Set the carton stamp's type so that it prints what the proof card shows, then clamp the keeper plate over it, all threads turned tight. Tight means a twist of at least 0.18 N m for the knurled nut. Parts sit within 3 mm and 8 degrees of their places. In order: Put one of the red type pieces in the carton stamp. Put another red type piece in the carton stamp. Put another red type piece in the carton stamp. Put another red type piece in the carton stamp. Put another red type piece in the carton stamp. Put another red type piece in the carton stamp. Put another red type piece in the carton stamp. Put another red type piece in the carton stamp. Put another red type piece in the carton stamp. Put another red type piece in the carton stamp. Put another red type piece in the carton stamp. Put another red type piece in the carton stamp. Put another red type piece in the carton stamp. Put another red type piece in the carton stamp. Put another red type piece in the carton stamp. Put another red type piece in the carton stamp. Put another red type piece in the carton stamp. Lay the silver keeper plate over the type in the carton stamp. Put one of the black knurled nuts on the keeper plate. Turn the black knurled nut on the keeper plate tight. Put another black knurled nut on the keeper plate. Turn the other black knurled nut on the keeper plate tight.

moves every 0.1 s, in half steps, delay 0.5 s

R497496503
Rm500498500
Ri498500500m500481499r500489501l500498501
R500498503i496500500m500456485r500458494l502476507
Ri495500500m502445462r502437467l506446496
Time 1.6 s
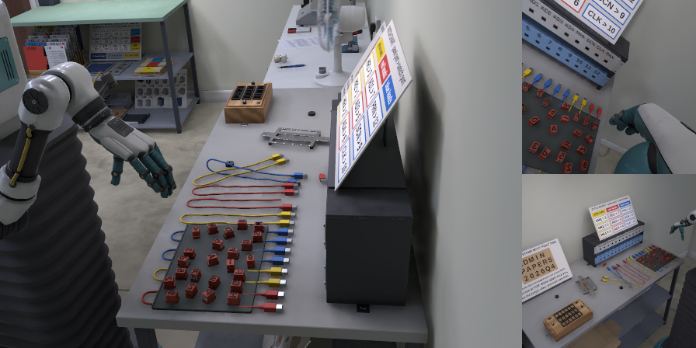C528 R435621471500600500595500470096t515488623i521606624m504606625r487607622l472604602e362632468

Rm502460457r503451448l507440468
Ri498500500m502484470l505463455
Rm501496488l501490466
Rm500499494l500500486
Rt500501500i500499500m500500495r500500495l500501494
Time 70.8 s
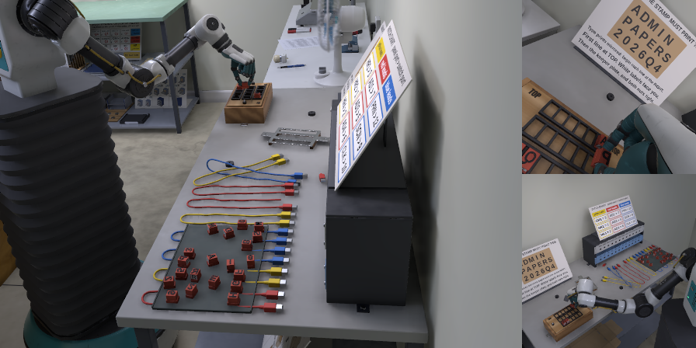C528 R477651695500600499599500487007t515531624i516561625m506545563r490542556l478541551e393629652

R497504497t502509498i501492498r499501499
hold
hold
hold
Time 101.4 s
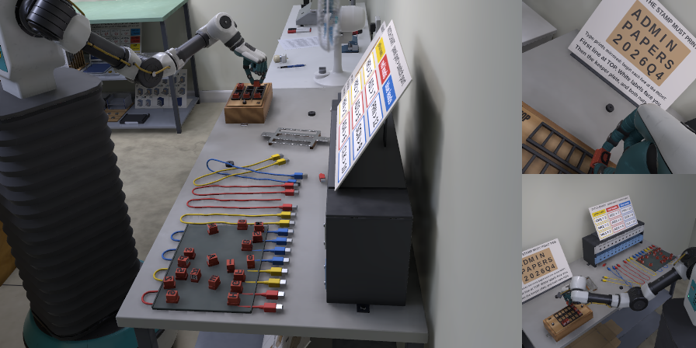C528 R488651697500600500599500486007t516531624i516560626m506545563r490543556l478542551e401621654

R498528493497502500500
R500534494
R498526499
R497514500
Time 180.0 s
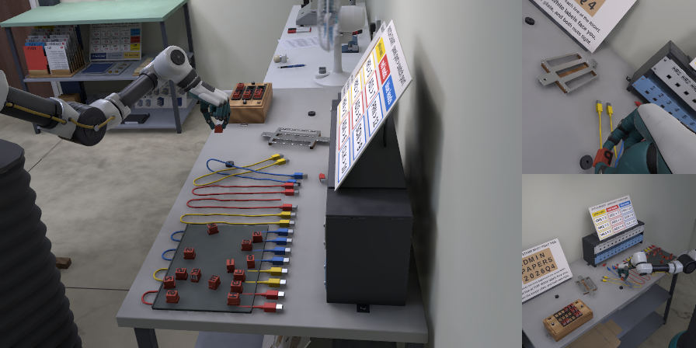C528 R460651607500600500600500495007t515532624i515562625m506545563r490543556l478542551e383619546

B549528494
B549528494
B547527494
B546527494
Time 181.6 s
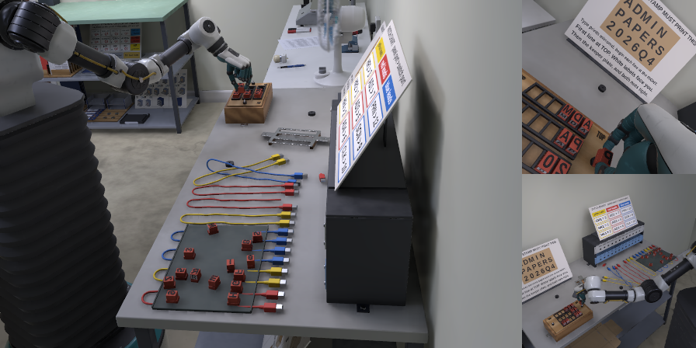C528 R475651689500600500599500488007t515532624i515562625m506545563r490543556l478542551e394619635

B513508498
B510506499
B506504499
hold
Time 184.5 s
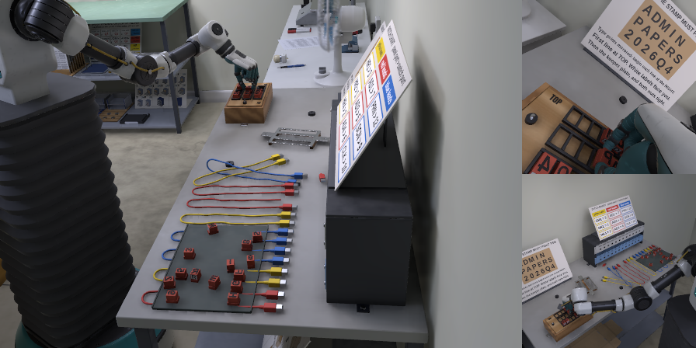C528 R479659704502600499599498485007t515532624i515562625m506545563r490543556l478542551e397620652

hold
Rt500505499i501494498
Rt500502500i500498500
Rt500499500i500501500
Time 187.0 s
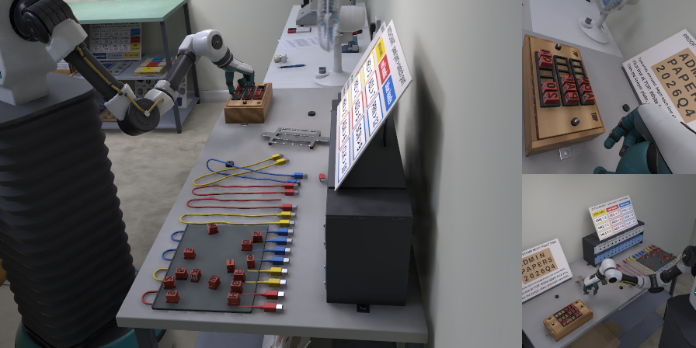C528 R474651662501600500576499565013t515527624i515567625m506543572r490541565l478539558e406636593

hold
hold
hold
hold
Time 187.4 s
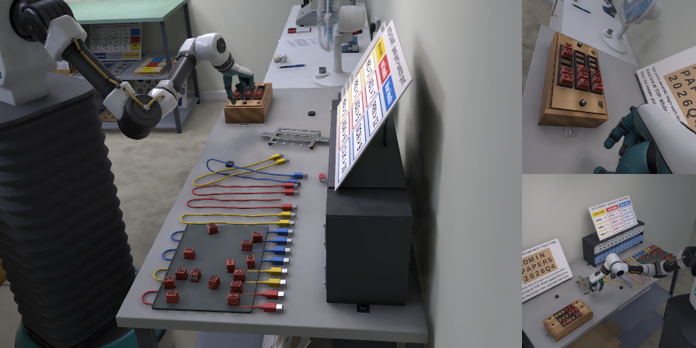C528 R472650655500600500565500576013t515527624i515567625m507544574r490540566l479539560e412628575

R499498502
hold
hold
hold
B500500499
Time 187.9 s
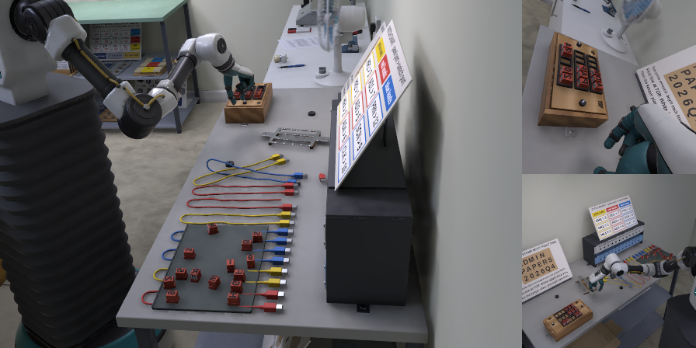C528 R473651655500600500565500576014t515527624i515567625m507544575r490540566l478539560e412628575

B498497495
B495493487
B491489480
B488485473
B485481466
B483478460
B480475455
B477472449
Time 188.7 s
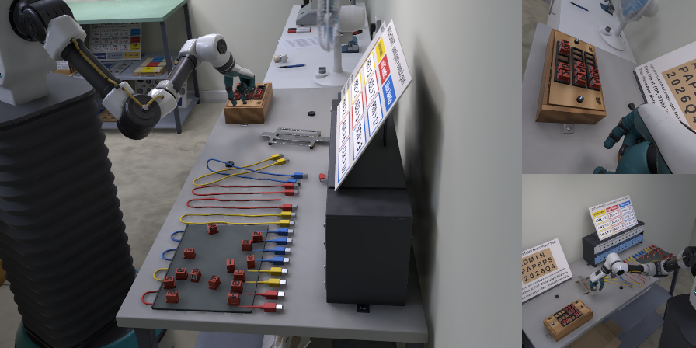C528 R474651649500600500567500574014t515527624i515567625m507544575r490540566l478539560e411628568

B476471446
B475469443
B473467439
B472467438
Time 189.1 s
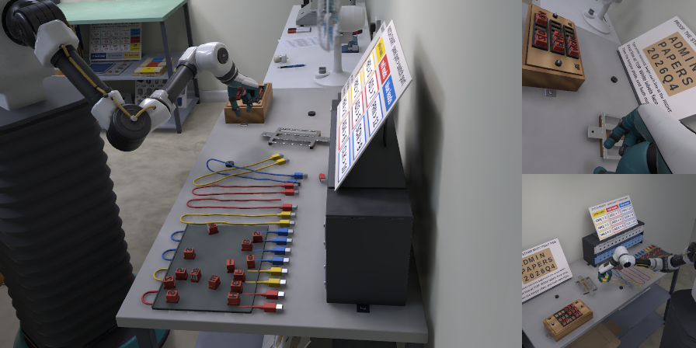C528 R478651625500600500573500568014t515527624i515567625m507544575r490540566l478539560e408628553

B471467438
B472467439
B473467440
B474469442
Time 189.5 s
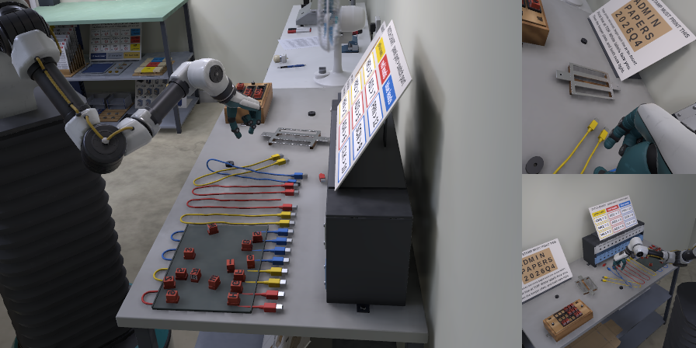C528 R479651578500600500585500553014t515527624i515567625m507544575r490540566l478539560e395628516

B475470445
B477472449
B480475454
B483478459
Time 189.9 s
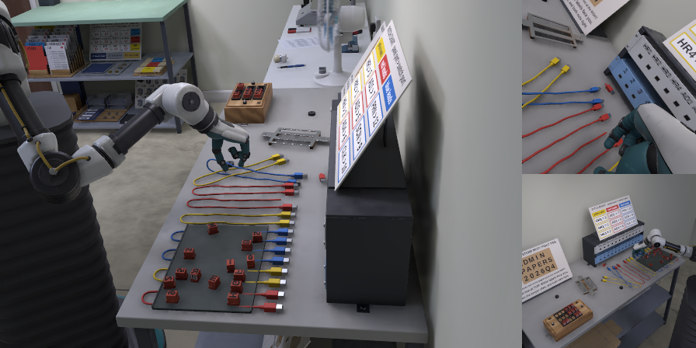C528 R471651536500600500592500538014t515527624i515567625m507544575r490540566l478539560e381628493

B485482466
B488485472
B491488479
B494492486
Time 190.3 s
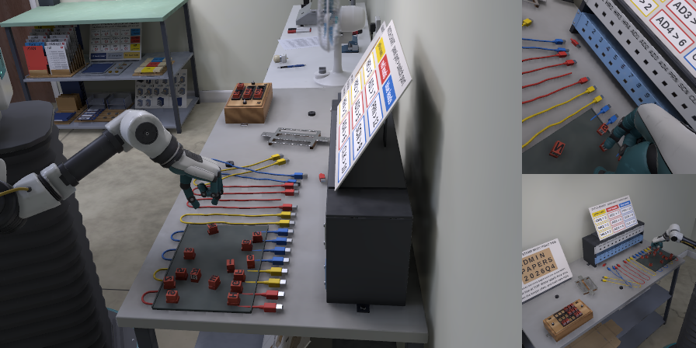C528 R456651491500600500598500521014t515527624i515567625m507544575r490540566l478539560e357628464

hold
hold
hold
hold
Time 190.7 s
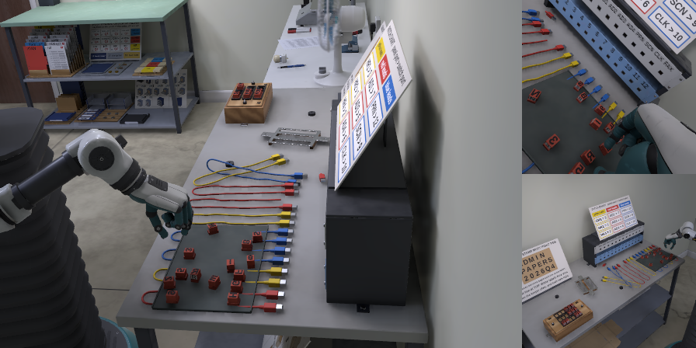C528 R444650469500600500599500511014t515527624i515567625m507544575r490540566l478539560e344628453

hold
hold
hold
hold
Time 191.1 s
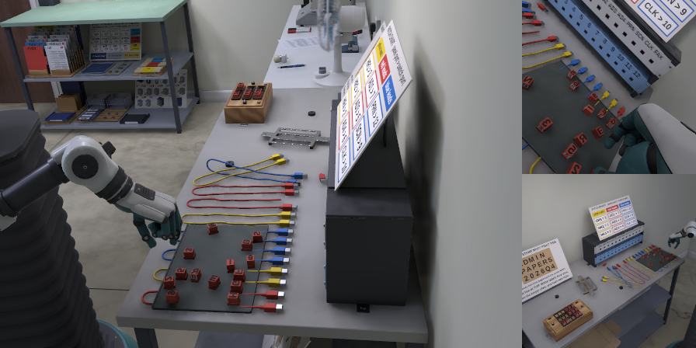C528 R441651466500600500600500509014t515527624i515567625m507544575r490540566l478539560e343628451

hold
R497516503
R496540502
R494572500
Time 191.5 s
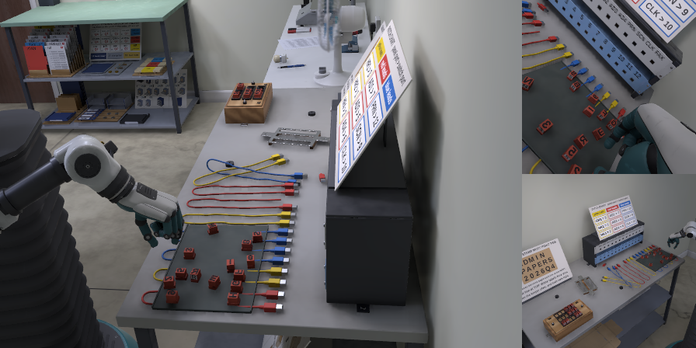C528 R442651466500600500600500509014t515527624i515567625m507544575r490540566l478539560e343628451

R493590499
R493584502
R496562502498502499500
R497538503
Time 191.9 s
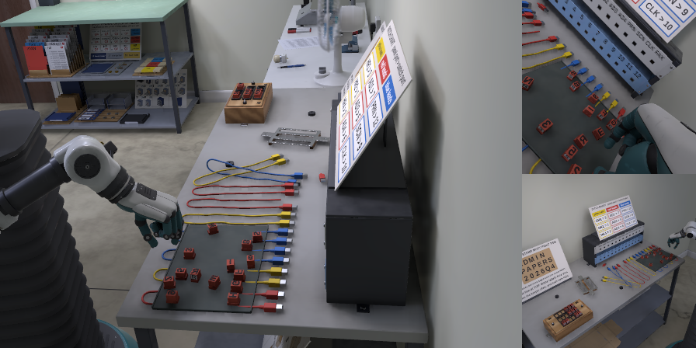C528 R442653466500600500600500509014t515527624i515567625m507544575r490540566l478539560e342629453

R499524502
R499510502500500500500
R499502502
hold
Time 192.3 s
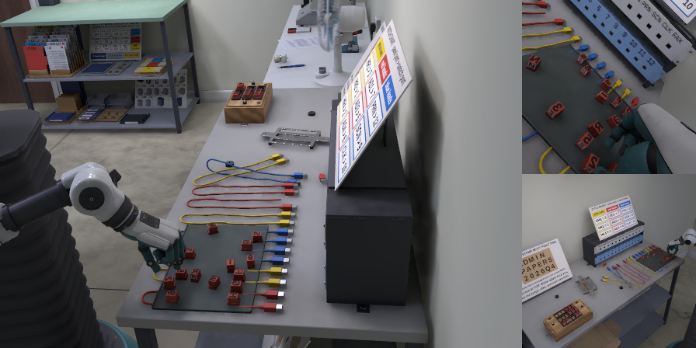C528 R441668466500600500600500509014t515527624i515567625m507544575r490540566l478539560e338634458

hold
Rt500504500i500497500
hold
Ri500497500
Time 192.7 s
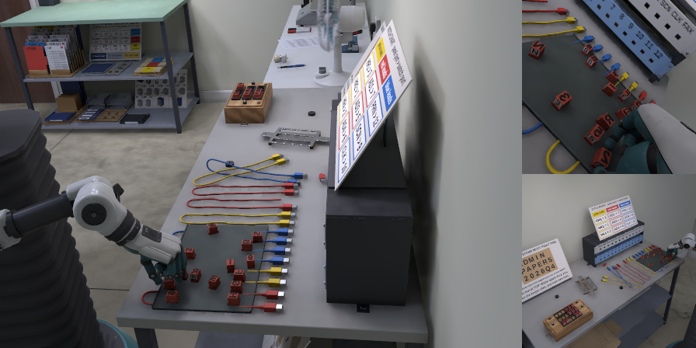C528 R441674466500600500600500508014t515527624i515567625m507544575r490540566l478539560e337637461

Rt500503500i500497500
Ri500497500
Rt500499500i499500500
Rt500503499i500496499m500500499r500500499l500500499
Rt501507498i501493498m500500497r500500497l501500497
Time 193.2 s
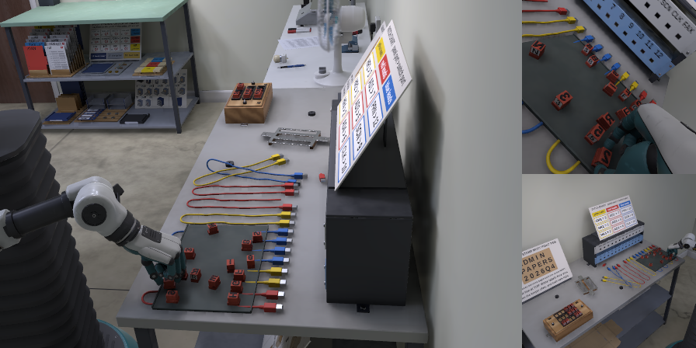C528 R441674466500600500600500508009t515530624i515564625m507544575r490540566l478539560e337637461

R499484502
R500460503t501508498i501493498m500500497r500500497l501501497
R500426503500504500500m500500497r500500497
R498394506500510500500m500500497l500500498
R494394510500528500500m500500497r500500497l500500498
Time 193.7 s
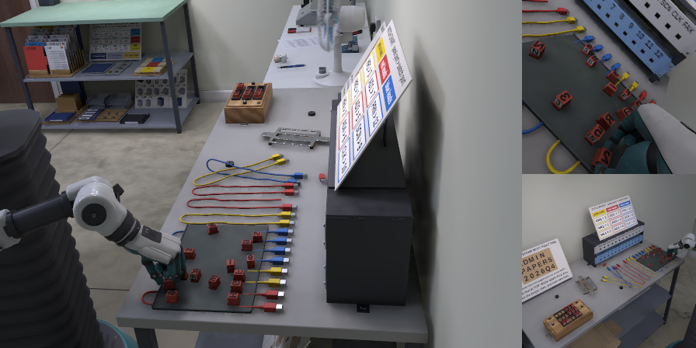C528 R441674466500600500600500508008t515531624i515563625m507544574r490540565l478539559e337637461

R487422518500550500500
R484456526500568500500m500500497r500501497l500501498
R481480529499580502500
R483494530499584502500m500500497r500501498l500501498
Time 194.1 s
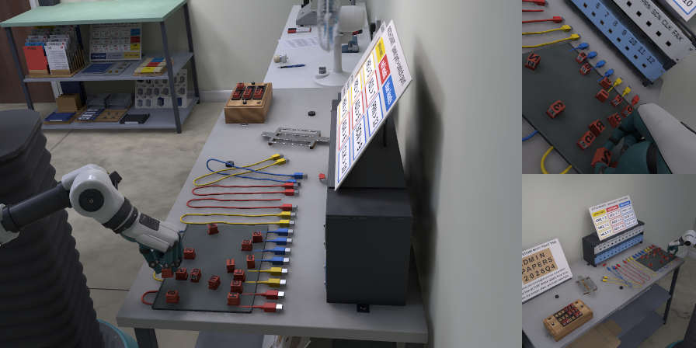C528 R441665466500600500600500506006t515532624i515562625m507544570r490540561l479540556e338635458

R483500530499582502500
R484500526499570502500m500500497r500501499l500501498
R487498518499550502500
R491498511499528502500
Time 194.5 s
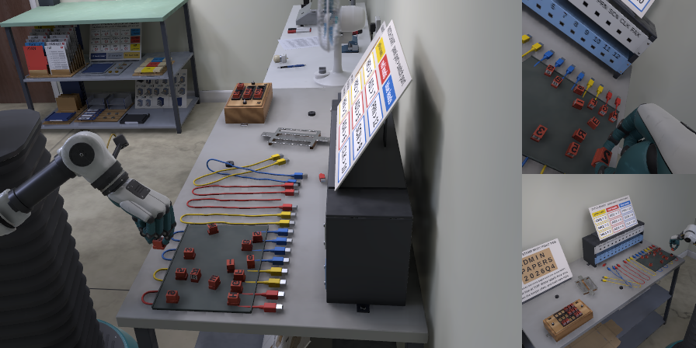C528 R438650469501600500593499463006t515532624i515562625m507544566r490541558l478541553e344640471

R495500506499512502500m500501500r500501499
hold
hold
hold
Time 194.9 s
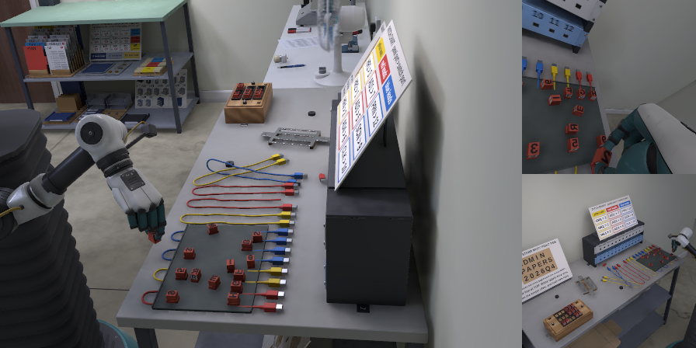C528 R435650474501600500567500426006t515532624i515562625m507544563r490542557l478542551e350645491

hold
hold
hold
hold
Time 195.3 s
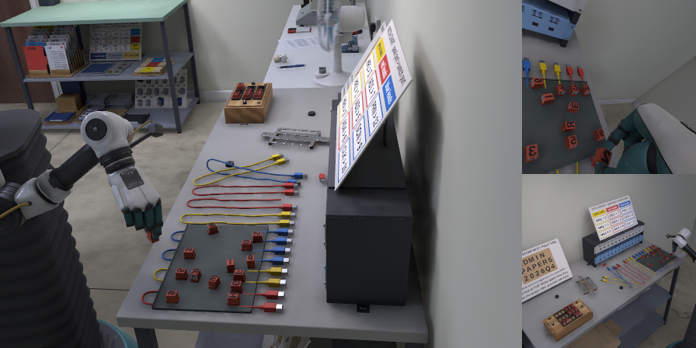C528 R434651475500600500561500421007t515532624i515562625m507545563r490543556l478542550e351645496

B501501502
B505506506
B510513513
B514519521
B519525528
B524532534
B527538540
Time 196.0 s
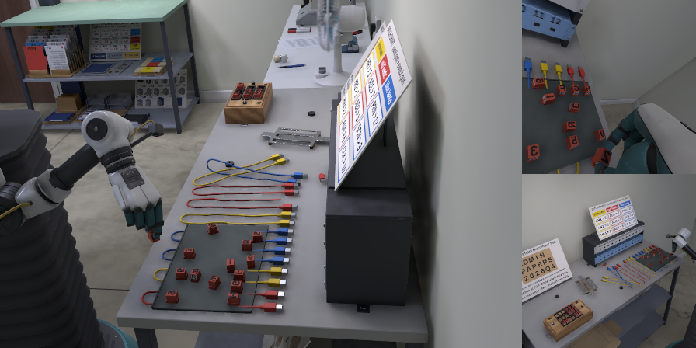C528 R435651475500600500561500421007t515532624i515562625m507545563r490543556l478542550e352645496

B530543545
B533547550
B536550554
B538554557
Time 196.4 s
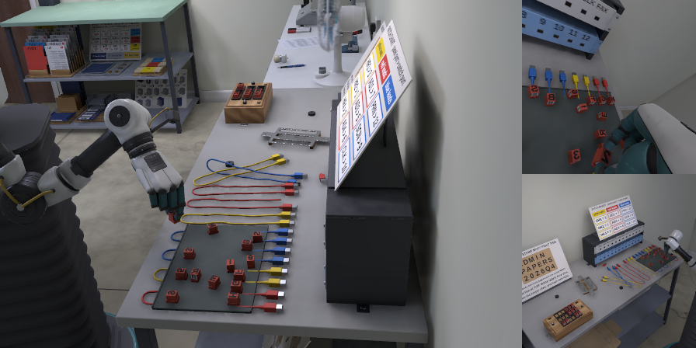C528 R445651494500600500567500425007t515532624i515562625m507545563r490543556l478542550e360645508

B539556559
B539557560
B540558561
B540557561
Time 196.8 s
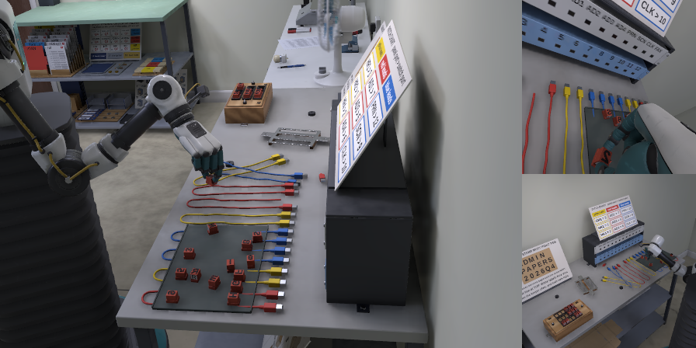C528 R464651542500600500578500437007t515532624i515562625m507545563r490543556l478542550e379645544

B539556560
B537554557
B536551554
B533547551
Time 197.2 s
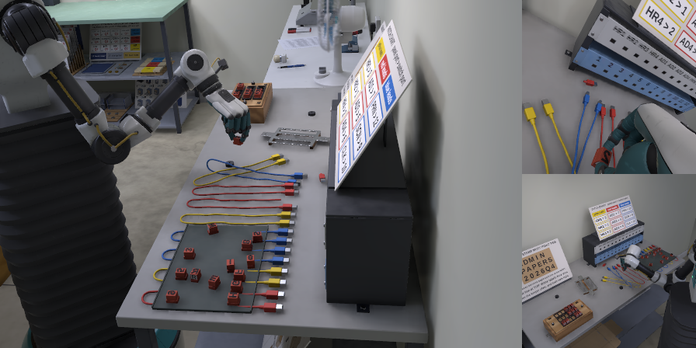C528 R475651590500600499587500450007t515532624i515562625m507545563r490543556l478542550e389645573

B531544547
B528539541
B524533535
B519527529
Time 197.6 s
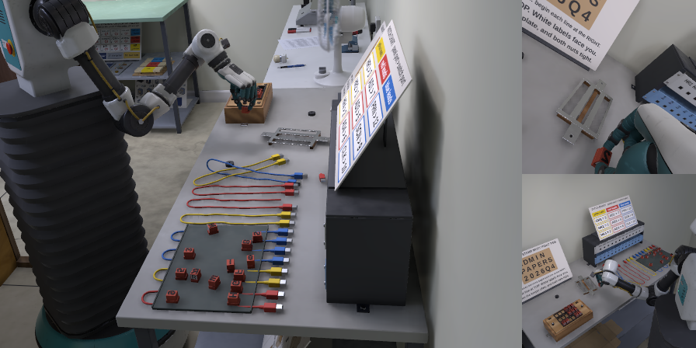C528 R478651651500600499595500469007t515532624i515562625m507545563r490543556l478542550e397645622

B515521523
B511514516
R497496497502500501500 B506507508
R500498497
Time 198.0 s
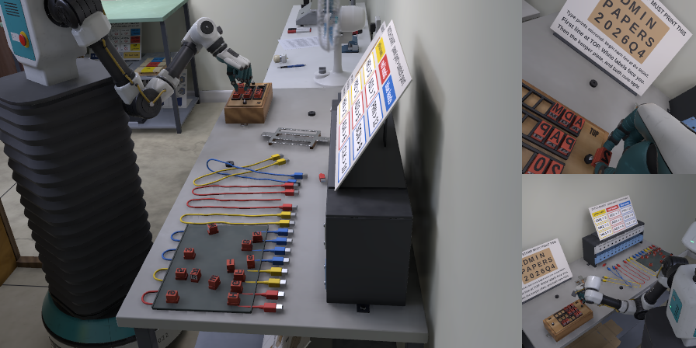C528 R473651687500600499598500480007t515532624i515562625m507545563r490543556l478542550e397645645

hold
hold
hold
R495496506
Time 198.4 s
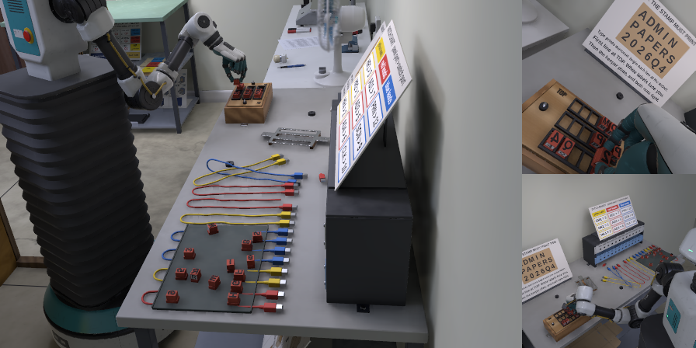C528 R469651706500600499599500486007t515532624i515562625m507545563r490543556l478542550e396645662

hold
hold
hold
hold
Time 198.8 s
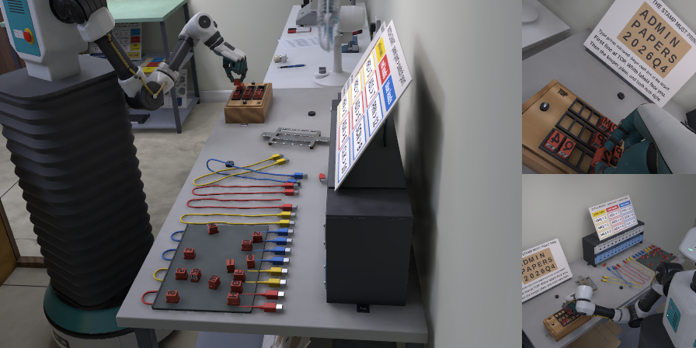C528 R470651705500600500599500486007t515532624i515562625m507545563r490543556l478542550e396645662

hold
hold
R497514500500500497500
R500530500
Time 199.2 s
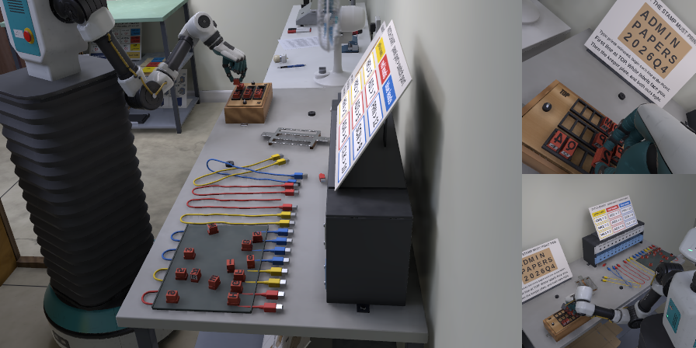C528 R469651706500600500599500486007t515532624i515562625m507545563r490543556l478542550e396645662

R498536499500498497500
R498528499
hold
R497504500
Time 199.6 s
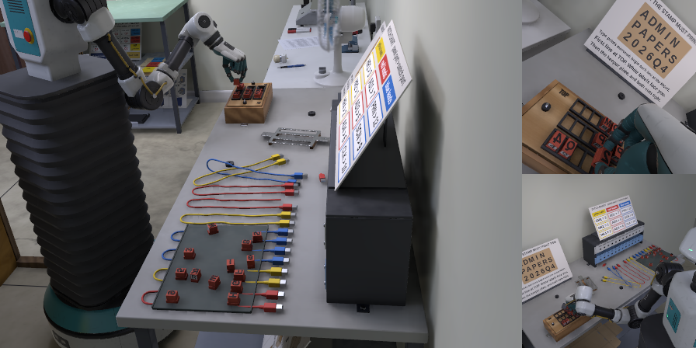C528 R469651705500600500599500486007t515532624i515562625m507545563r490543556l478542550e396645662

hold
hold
hold
R500500500
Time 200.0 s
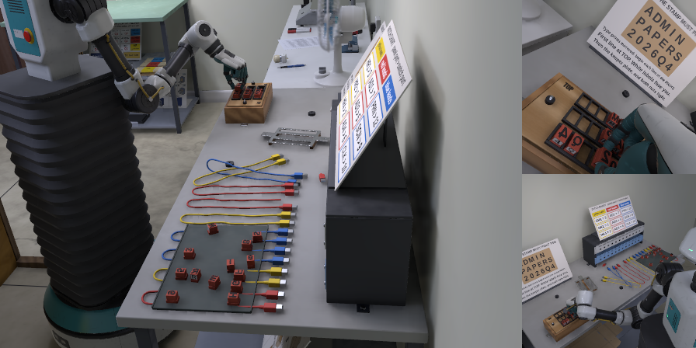C528 R470658705501600500599499487007t515532624i515562625m507545563r490543556l478542550e393646660

R500504500500502500500
R499506502
R497506500
R497506500
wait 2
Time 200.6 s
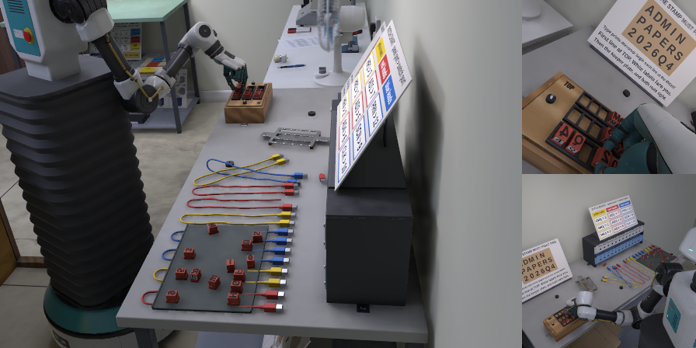C528 R470659705501600500599499487007t515532624i515562625m507545563r490543556l478542550e392646659

hold
Rt500503499i500497499
Rt500501500i500499500
Rt500498500i500502500
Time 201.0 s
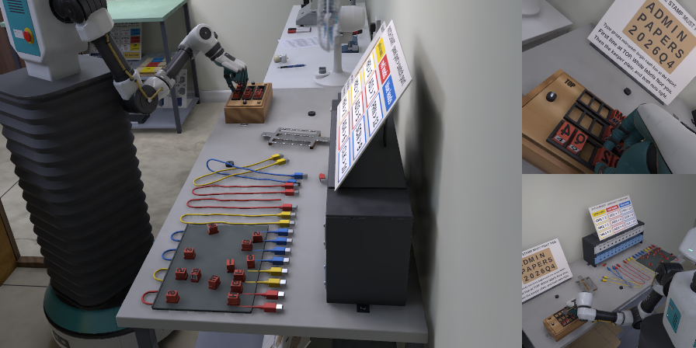C528 R470660705501600500599499486007t515532624i515562625m507545563r490543556l478542550e392647659

Rt500498500i500502500
Rt500498500
hold
R499482502i500501500
R500454500
R510440501500506500500t500499500i500501500m500499503r500499502l500499501
R529452503500516500500i500501500m500498506r500497503l501498505
R556474508499532502500t500498500i500501500m499498507r500498506l500498504
R586488512499550502500i500501500m499500504r500499504l501498506
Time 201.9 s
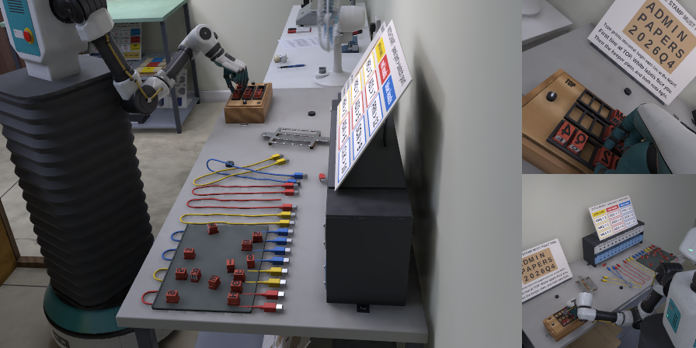C528 R470660705501600500599499486011t515529624i515564625m507545563r490543556l478542550e392647659

R603494514500558500500m500501504r500500503
R603496514500558500500m500501503r500500502l501500504
R588496511500550500500r500500502l500500502
R562494507500536500500m500500502r500500502
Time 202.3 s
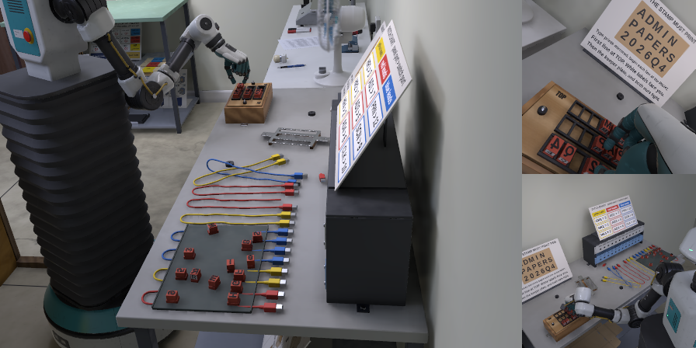C528 R474651706501600500598499479011t515528624i515566625m507543567r490540558l478540553e400642665

R536494504501522498500r500500502
R513496500501510498500r500500502
R501496498m500500501
hold
